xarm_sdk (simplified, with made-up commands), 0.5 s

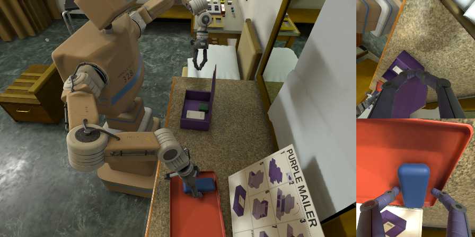R 486 -413 28, 36 10 -93, -26 97 0, 67, tips 0 -42 146, 0 41 146. L 407 187 156, 2 -42 -91, 67 67 -30, 0, tips 0 7 146, 0 -6 146. Base. Camera 474 -750 785, -13 65 -75, 98 19 0
right.set_servo_cartesian([486.0, -413.4, 28.1, 179.9, 21.8, -165.2])
right.set_gripper_position(450)
right.move_thumb(0.0, -42.2, 145.6)
right.move_index(0.0, 41.1, 146.4)
left.set_servo_cartesian([407.0, 187.0, 155.7, -161.7, 17.3, 140.6])
left.set_gripper_position(0)
left.move_thumb(0.0, 6.9, 145.6)
left.move_index(0.0, -6.5, 146.0)
base.move(0.0, 0.0, 0.0)

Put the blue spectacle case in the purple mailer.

right.set_servo_cartesian([486.0, -413.7, 28.4, 179.8, 21.8, -164.7])
right.set_gripper_position(249)
right.move_thumb(0.0, -32.0, 145.7)
right.move_index(0.0, 32.3, 146.5)
left.set_servo_cartesian([407.1, 186.9, 155.5, -161.7, 17.3, 140.6])
left.move_thumb(0.0, 4.2, 144.6)
left.move_index(0.0, -2.7, 144.3)
